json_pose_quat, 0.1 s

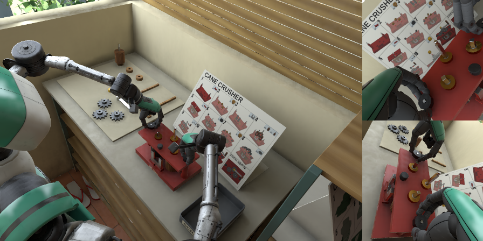R 531 -220 135, -1 -1 -100, 54 84 -2, 22, tips 17 29 124, 23 65 125, 6 66 124, -10 41 58, -22 41 52. L 555 -13 134, -2 0 -100, -89 46 2, 21, tips 14 -28 124, 25 -64 126, 6 -63 125, -10 -40 58, -21 -40 53. Base. Camera 47 -529 846, 59 43 -68, 66 -75 9
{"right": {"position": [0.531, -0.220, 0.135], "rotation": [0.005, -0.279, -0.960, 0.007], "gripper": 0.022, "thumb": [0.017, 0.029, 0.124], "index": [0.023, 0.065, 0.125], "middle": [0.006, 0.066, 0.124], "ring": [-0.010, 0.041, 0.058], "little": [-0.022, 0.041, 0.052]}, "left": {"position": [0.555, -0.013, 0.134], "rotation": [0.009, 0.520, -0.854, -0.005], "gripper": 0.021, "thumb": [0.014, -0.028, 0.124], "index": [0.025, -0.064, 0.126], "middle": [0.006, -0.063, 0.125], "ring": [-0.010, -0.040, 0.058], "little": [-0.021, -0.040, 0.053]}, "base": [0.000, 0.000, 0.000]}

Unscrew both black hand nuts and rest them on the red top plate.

{"right": {"position": [0.532, -0.218, 0.135], "rotation": [0.005, -0.021, -1.000, 0.005], "gripper": 0.007, "thumb": [0.015, 0.042, 0.120], "index": [0.023, 0.061, 0.124], "middle": [0.006, 0.060, 0.123], "ring": [-0.010, 0.041, 0.057], "little": [-0.022, 0.042, 0.051]}, "left": {"rotation": [0.005, 0.721, -0.693, -0.006], "gripper": 0.006, "thumb": [0.018, -0.042, 0.120], "index": [0.023, -0.055, 0.123], "middle": [0.006, -0.057, 0.123], "ring": [-0.010, -0.041, 0.058], "little": [-0.021, -0.041, 0.052]}}
